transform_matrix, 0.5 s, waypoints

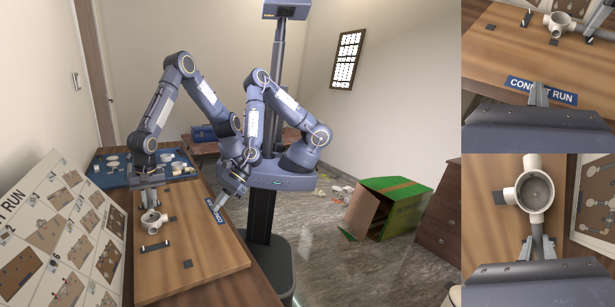R 463 -374 41, 0 0 -100, 60 -80 0, 19. L 415 -150 35, 50 -46 -73, -67 -74 1, 0. Base. Camera 1002 16 478, -91 -19 -36, -22 98 4
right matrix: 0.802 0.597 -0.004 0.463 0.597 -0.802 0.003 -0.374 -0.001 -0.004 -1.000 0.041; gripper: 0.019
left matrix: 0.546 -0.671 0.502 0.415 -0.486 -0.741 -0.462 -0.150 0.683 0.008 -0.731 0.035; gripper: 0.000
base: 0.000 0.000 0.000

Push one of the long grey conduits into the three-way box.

right matrix: 0.801 0.598 -0.003 0.483 0.598 -0.801 0.003 -0.358 -0.001 -0.004 -1.000 0.042; gripper: 0.001
left matrix: 0.571 -0.670 0.474 0.409 -0.513 -0.742 -0.431 -0.143 0.641 0.003 -0.767 0.018
